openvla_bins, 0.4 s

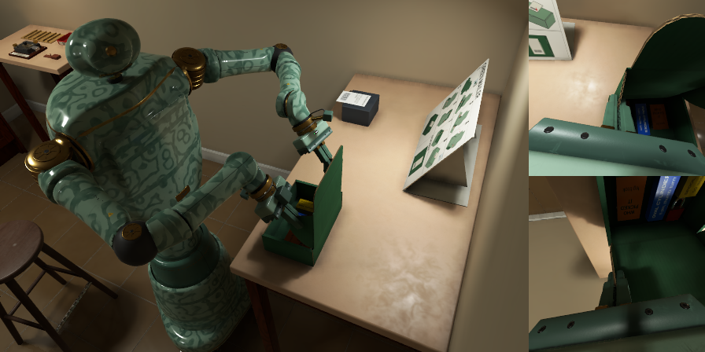R 88 119 1023, 68 65 35, 33 -69 64, 2. L 192 -33 1159, 56 80 20, -65 58 -49, 2. Base. Camera 983, -12 -71 -69

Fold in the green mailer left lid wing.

132 122 134 134 172 173 0 122 136 120 121 71 72 0 128 128 128
